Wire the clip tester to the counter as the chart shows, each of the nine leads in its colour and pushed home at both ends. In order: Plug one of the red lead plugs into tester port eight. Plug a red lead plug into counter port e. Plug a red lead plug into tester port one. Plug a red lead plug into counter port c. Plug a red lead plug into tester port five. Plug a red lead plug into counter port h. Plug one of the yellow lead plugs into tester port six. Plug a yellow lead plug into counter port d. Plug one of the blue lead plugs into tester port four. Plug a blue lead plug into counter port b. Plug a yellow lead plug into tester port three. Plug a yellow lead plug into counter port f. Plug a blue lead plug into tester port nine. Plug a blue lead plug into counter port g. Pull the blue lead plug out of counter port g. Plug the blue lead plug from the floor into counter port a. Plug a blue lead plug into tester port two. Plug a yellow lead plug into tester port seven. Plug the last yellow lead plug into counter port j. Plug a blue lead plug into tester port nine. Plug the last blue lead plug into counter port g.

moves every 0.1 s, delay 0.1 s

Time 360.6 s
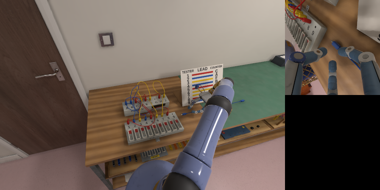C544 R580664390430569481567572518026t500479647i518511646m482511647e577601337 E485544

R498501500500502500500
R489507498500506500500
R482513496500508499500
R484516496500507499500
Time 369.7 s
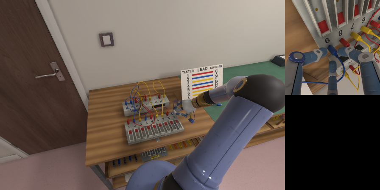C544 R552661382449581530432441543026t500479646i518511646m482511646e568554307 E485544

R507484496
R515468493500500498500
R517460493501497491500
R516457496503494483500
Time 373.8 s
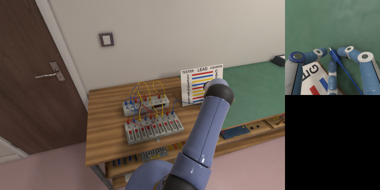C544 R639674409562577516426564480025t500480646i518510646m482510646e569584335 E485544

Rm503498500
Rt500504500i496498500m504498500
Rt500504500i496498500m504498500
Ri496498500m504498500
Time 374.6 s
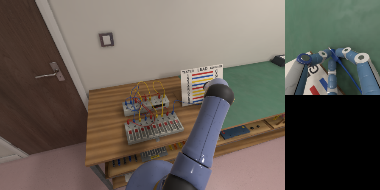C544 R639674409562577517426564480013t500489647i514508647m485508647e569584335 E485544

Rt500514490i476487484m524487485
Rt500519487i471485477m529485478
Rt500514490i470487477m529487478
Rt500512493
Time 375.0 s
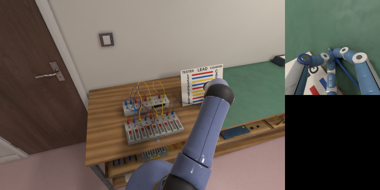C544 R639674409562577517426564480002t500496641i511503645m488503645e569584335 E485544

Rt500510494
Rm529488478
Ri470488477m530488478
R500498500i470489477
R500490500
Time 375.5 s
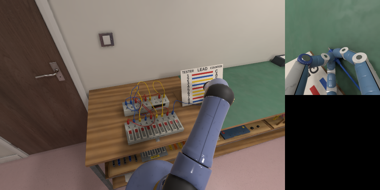C544 R639674409562577517426564480002t500497641i511503645m489503645e569584335 E485544

R498480500
R491469500501500502500
R482460500501501505500
R470455499502502508500t500509495i469489477m531489478
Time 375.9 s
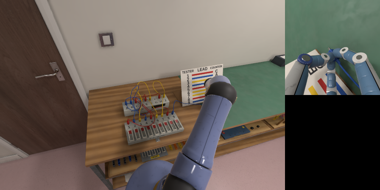C544 R637666409561577517425564480002t500497641i511503645m489503645e568579333 E485544

R460454500503503511500
R455456500504504514500
R453458500504505517500i468490476m531489477
R452459500504506518500
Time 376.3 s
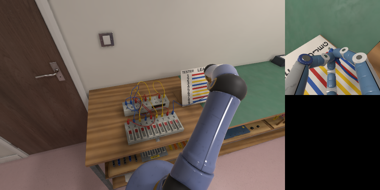C544 R621646409549585519416552487002t500497641i511503645m489503645e564565325 E485544

R453461500504506519500t500508496m532489476
R454462500503506520500
R454463500503506521500e501492489
R451468500503507522500e502494490
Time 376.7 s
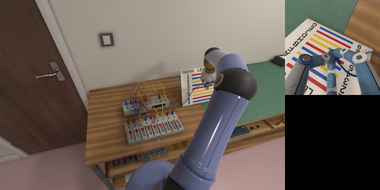C544 R600629409527594522404528497002t500497641i511503645m489504645e561557318 E485544

R449474500502507523500t500507496i467490475m532489475
R446479501502506522500
R445485500501506522500
R442491499500507522500t500506497
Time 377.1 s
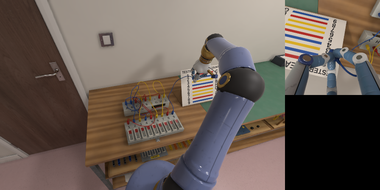C544 R576617409499597525400497508002t500497641i511503645m489504645e560554313 E485544

R441496500500507522500
R440502500499506522500
R441508500499505521500
R446518500499504518500
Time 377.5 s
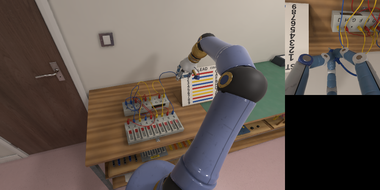C544 R550615409472592526407466517002t500497642i511503645m489504645e559552312 E485544

R452528499499504516500t500505497i467491475m532490475
R464541500499504515500
R475550500499503513500
R484550500499502510500t500504498i466491475m533490475
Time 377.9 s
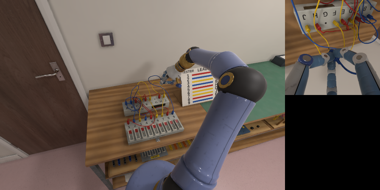C544 R529627409452584527419446524002t500497642i511503645m489504645e561553313 E485544

R489545499499502507500
R494538499
R498528499
R499515499
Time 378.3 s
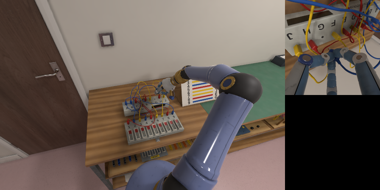C544 R524646409444578527426438527002t500497642i511503645m489504645e567561319 E485544

Rt500503499i466491474
hold
R500500500
hold
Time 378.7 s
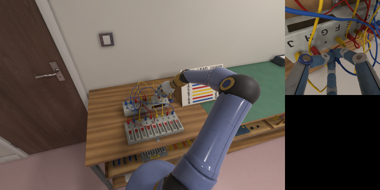C544 R524650409444578528426438527002t500496642i511503645m489504645e568563320 E485544

Rt500502499i466492475m533491475
hold
hold
R500504500500500501500i465492474
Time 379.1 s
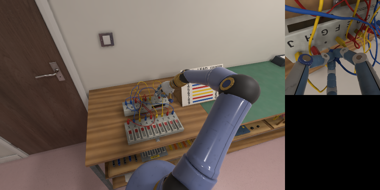C544 R524650409445578528426438527002t500496642i511503645m489504645e568563320 E485544

R500509499499500501500
R500510499t500501500
R499508500t500513491i471486478m529486479
R499506501
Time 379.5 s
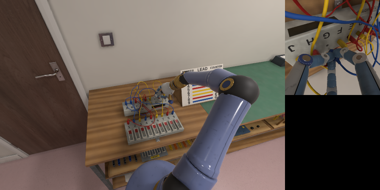C544 R523653409444578527427438527002t500496642i511503645m489504645e569565321 E485544

R499505502
R499505501
R500505500
hold
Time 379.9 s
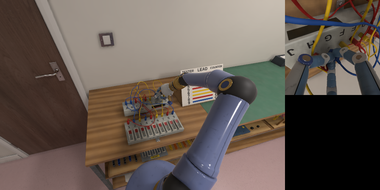C544 R523656410444578527426438527002t500497641i512502646m489503646e569566322 E485544

hold
R499505500
R499508501
R499509501
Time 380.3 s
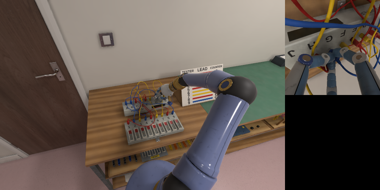C543 R523657410444578527426438527001t500497641i512503646m489504646e569566323 E485544

R499509501
R499508500
hold
hold
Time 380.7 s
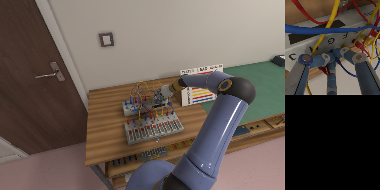C543 R523658410444578527426438527001t500498640i511503646m489504646e570567323 E485544

R499503501t500511493
R499502501t500504497i478491485m521490485
R499501501t500492503i494500496m506499496
Rt500483506i505507501m494506501
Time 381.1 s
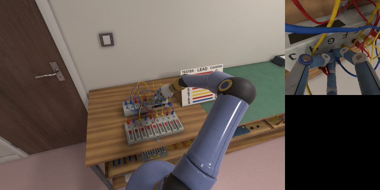C543 R523658410444578527426438527001t500497641i512503646m489504646e570567323 E485544

R499501500t500482506i507508501m493508501
R500499500i507509502m493508502
R501497500i504504501m495504501
R502496499t500493502i501501500m499500500
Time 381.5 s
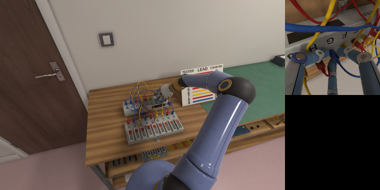C544 R523658410444578527426438527022t500483645i518510647m483510646e570567323 E485544

R504492498m500499500
R506490497t500496501i499499500
R505492498t500501500
hold
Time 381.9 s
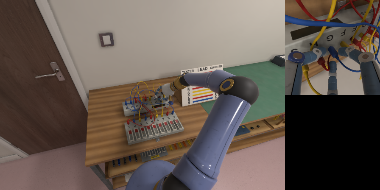C544 R525655409444578527426438527029t500477647i519511647m481511647e570565321 E485544

hold
Rm501499500
Rt500501500
R501498499499500499500
R506486497497500494500
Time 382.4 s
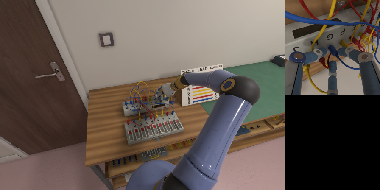C544 R525654409444578527426438527026t500479647i518511647m482511647e570565320 E485544

R512472494494500488500
R514463493491500482500
R513458495490500479500
R510453497490500478500
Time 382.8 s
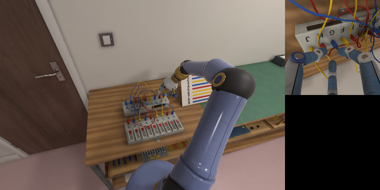C544 R530642406461590518416457532025t500479647i518511647m482510647e560557318 E485544

R508451497491500480500
R507455494494500487500
R507461489497501494500
R510467480500501501500
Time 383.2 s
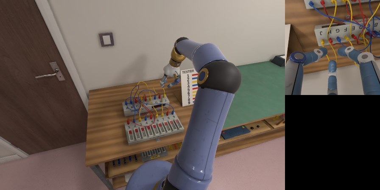C544 R535622403483598509409481536025t500479647i518511647m482510647e547551317 E485544

R513472472503500507500
R516478465505499513500
R516484461507499517500
R516489460508500520500
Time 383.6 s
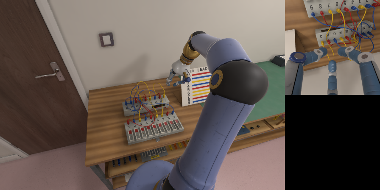C544 R540611390470594515412467534025t500479647i518511647m482510647e548543303 E485544

R516492462508500520500
R514494467507500517500
R511495473505500513500
R506497484503499507500
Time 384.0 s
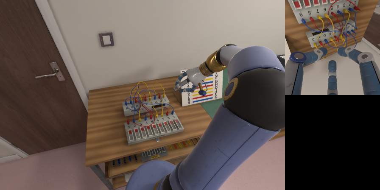C544 R546606375447581526424441529025t500479647i518511647m482510647e546538287 E485544

hold
hold
hold
hold
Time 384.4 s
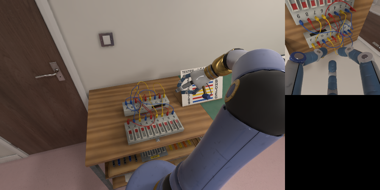C544 R546606373444578527426438527025t500479647i518511647m482510647e545537285 E485544

hold
hold
hold
hold
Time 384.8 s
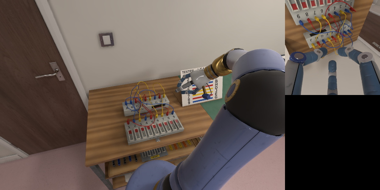C544 R546606373444578527426438527025t500479647i518511647m482510647e545537285 E485544

hold
hold
hold
hold
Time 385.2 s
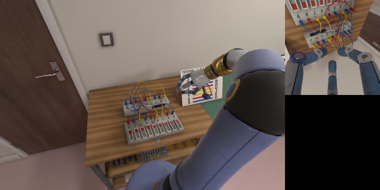C544 R547606373444578527426438527025t500479647i518511647m482510647e545537285 E485544

done
